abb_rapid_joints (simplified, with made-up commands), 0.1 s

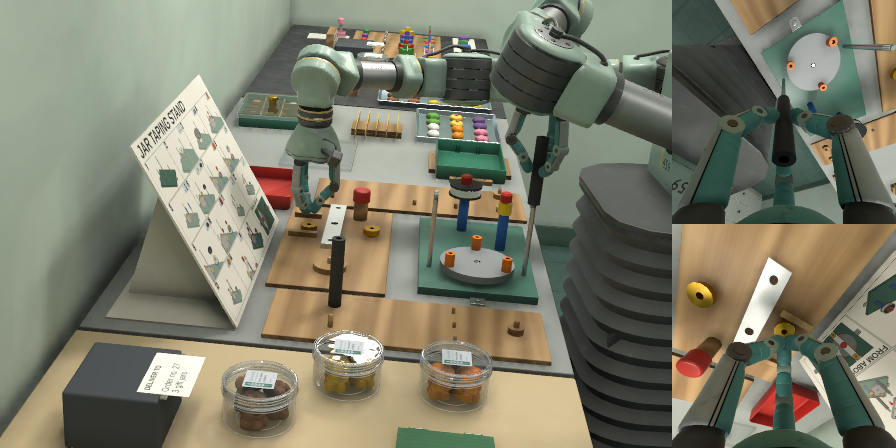R joints 85 15 -76 42 -142 117 173, 667 -183 839, 0 0 -100, 100 -9 0, 0, tips 0 -7 146, 6 4 147, -7 4 147. L joints 108 7 -79 118 -106 113 72, 310 -35 985, 0 0 -100, 100 -7 0, 14, tips 0 15 145, 13 -7 146, -13 -7 146. Torso joints 256. Base. Camera 651 1430 1462, -2 -93 -38, -100 0 6
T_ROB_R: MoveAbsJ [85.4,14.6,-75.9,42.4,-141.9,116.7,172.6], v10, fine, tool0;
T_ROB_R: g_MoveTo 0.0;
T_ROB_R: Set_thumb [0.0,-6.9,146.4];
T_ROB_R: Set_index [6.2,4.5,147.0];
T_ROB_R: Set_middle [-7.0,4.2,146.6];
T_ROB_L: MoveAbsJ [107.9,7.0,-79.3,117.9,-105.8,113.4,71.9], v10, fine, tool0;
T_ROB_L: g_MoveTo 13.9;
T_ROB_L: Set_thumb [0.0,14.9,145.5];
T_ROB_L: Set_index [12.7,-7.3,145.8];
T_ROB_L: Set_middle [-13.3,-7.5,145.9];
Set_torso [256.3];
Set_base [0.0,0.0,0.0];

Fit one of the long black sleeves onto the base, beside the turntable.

T_ROB_R: MoveAbsJ [85.4,14.5,-75.9,42.3,-141.9,116.6,172.5], v10, fine, tool0;
T_ROB_R: g_MoveTo 0.1;
T_ROB_R: Set_thumb [0.0,-3.3,144.9];
T_ROB_R: Set_index [1.1,1.7,144.6];
T_ROB_R: Set_middle [-2.0,1.6,143.6];
T_ROB_L: MoveAbsJ [104.6,6.8,-81.8,120.1,-108.9,111.3,74.4], v150, fine, tool0;
T_ROB_L: g_MoveTo 0.3;
T_ROB_L: Set_thumb [0.0,5.3,140.8];
T_ROB_L: Set_index [1.4,-1.0,139.7];
T_ROB_L: Set_middle [-0.5,-0.5,139.2];
